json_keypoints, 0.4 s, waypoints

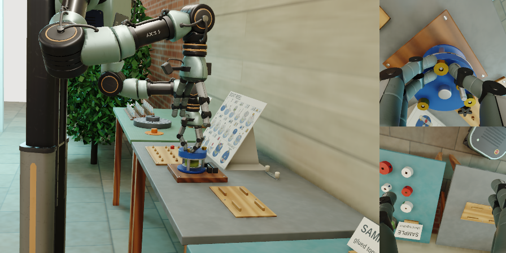R 384 -371 349, 3 0 -100, -50 87 -1, 126, tips 0 -75 146, 12 74 147, -12 74 147. L 370 257 126, 0 0 -100, -92 40 0, 15, tips 0 16 146, 12 -16 147, -12 -15 147. Base. Camera 407 -1477 519, -2 98 -18, 100 4 7
{"right": {"points": [380.5, -370.9, 468.8, 420.2, -433.8, 349.7, 347.0, -307.4, 348.1], "thumb": [0.0, -74.9, 145.6], "index": [11.5, 73.7, 146.7], "middle": [-11.5, 73.7, 146.7]}, "left": {"points": [370.3, 257.3, 245.9, 353.9, 264.5, 125.9, 386.0, 250.5, 125.8], "thumb": [0.0, 16.5, 145.6], "index": [11.5, -16.0, 146.9], "middle": [-11.5, -15.3, 146.7]}, "base": [0.0, 0.0, 0.000]}

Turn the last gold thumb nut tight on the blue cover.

{"right": {"points": [380.4, -371.1, 468.7, 420.1, -434.1, 349.6, 346.9, -307.7, 348.0], "index": [11.5, 73.6, 146.8], "middle": [-11.5, 73.6, 146.8]}, "left": {"points": [370.8, 255.9, 245.8, 353.1, 246.1, 125.9, 387.1, 265.6, 125.7], "thumb": [0.0, 18.8, 145.5], "index": [11.5, -17.5, 146.9], "middle": [-11.5, -17.1, 146.6]}, "base": [0.0, 0.1, 0.000]}
